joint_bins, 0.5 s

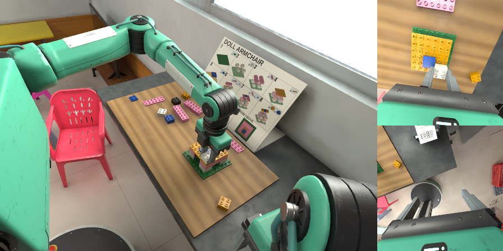R joints 114 69 -90 122 -71 104 -125, 442 -334 268, 0 0 -100, 0 -100 0, 110. L joints 95 21 -99 98 93 -82 86, 565 28 86, 1 1 -100, 18 -98 -1, 31. Torso joints 605. Base. Camera 288 -346 642, 34 64 -69, 92 -39 8

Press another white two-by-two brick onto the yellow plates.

126 128 127 129 126 126 128 255 125 127 123 127 124 133 128 0 132 128 128 128
